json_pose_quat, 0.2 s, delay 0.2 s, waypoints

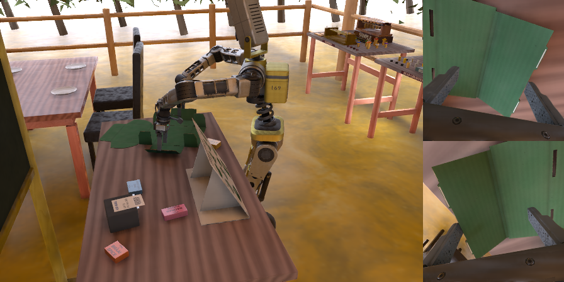R 497 -241 59, 9 -12 -99, -1 99 -12, 100. L 487 207 59, 9 12 -99, -4 99 11, 100. Base. Camera -50 1798 906, 16 -88 -45, -99 -17 -2
{"right": {"position": [0.497, -0.241, 0.059], "rotation": [0.045, -0.010, 0.997, -0.061], "gripper": 0.100}, "left": {"position": [0.487, 0.207, 0.059], "rotation": [0.047, -0.015, 0.997, 0.058], "gripper": 0.100}, "base": [0.000, 0.000, 0.000]}

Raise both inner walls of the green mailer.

{"right": {"position": [0.496, -0.269, 0.023], "rotation": [0.044, -0.011, 0.999, 0.000]}, "left": {"position": [0.486, 0.234, 0.024], "rotation": [0.048, -0.014, 0.999, -0.004]}, "base": [0.000, 0.000, 0.001]}
